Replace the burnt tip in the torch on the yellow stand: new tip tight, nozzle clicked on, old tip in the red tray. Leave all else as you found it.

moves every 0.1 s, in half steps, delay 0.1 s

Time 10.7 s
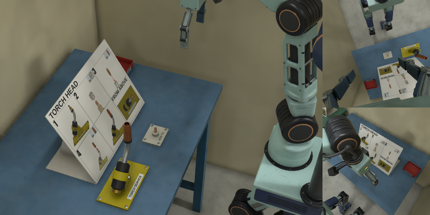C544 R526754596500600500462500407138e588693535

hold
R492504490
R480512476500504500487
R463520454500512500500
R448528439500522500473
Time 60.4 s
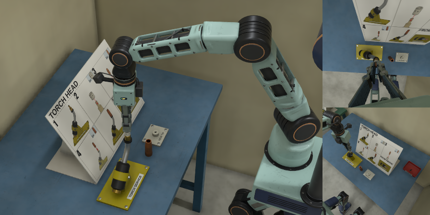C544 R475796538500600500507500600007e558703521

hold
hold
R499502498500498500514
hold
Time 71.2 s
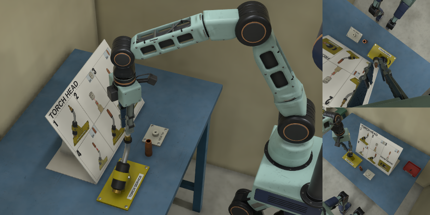C544 R475797538500600500566500425021e560702538

R500500500500388500500
R500502500500388500500
R501502502500388500500
R502500499501388502500
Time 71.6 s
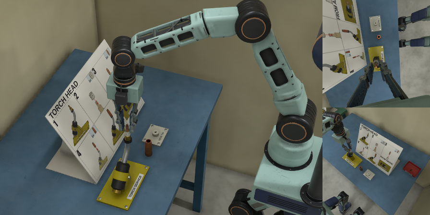C544 R476797538500600500600500499021e560702541

R500498500501388502500
R500500500501388502500
R501500502500388500500
R500500500502388499500
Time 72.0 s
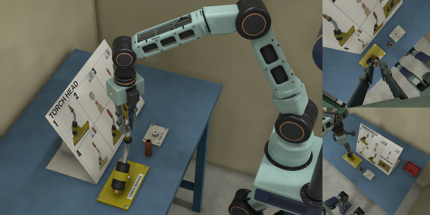C544 R476797538500600500567500574021e560703546

R500500500501390502500
R500500500501396502500
R501500502500434500500
hold
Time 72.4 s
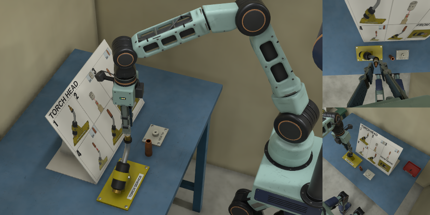C544 R476797538500600500504500600021e560704549

hold
hold
R500500500500500500479
hold
hold
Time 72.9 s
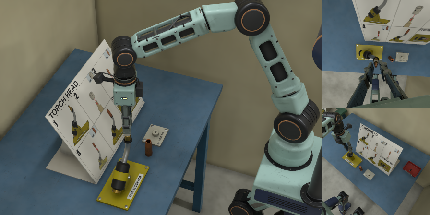C544 R476797538500600500503500600009e560704550

hold
R500500500
hold
hold
